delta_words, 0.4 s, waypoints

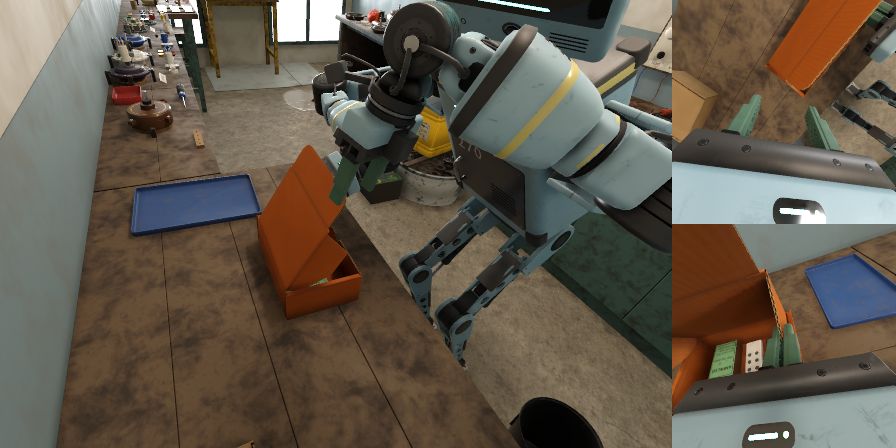R -46 450 639, -87 39 -31, -33 3 94, 2. L 47 282 424, -25 97 5, 67 13 73, 62. Base. Camera 574, 5 64 77, 100 -7 0

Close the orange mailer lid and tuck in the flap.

R left 1 down 1 tipaway 0 open 2 L left 69 down 21 away 67 tipnear 6 cw 22 tipright 12 B500500501
